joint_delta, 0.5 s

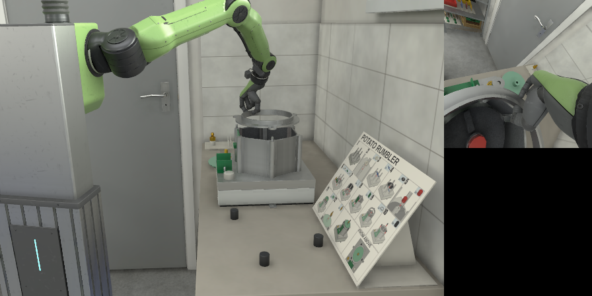R joints -52 132 75 37 89, 537 -454 1023, -5 -19 -98, 68 71 -17, 9, tips 18 32 107, 17 67 108, 6 45 63, -11 43 55. Torso joints 745. Base. Camera -949 -632 1360, 94 19 -30, 19 -98 -2

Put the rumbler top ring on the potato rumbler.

R499499504492499491t502527476i508466477m500499501r500500500 T472 B500500500
